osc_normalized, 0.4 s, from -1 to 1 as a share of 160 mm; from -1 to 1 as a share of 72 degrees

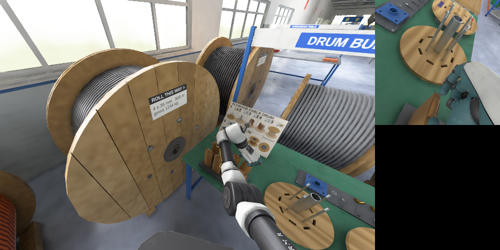R 559 -233 961, 15 -9 -99, -52 -85 0, 21, tips 17 22 107, 17 72 108, 6 43 74, -10 40 66, -22 39 60. Base. Head 12 39. Camera 77 15 1564, 76 16 -63, 21 -98 0

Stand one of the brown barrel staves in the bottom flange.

[-0.016, -0.004, -0.029, 0.000, 0.000, 0.000, 0.56, 0.000, 0.000, 0.000, 0.000, 0.000, 0.000, 0.000, 0.000, 0.000, 0.000, 0.000, 0.000, 0.000, 0.000, 0.000, 0.000, 0.000, 0.000, 0.000, 0.000]
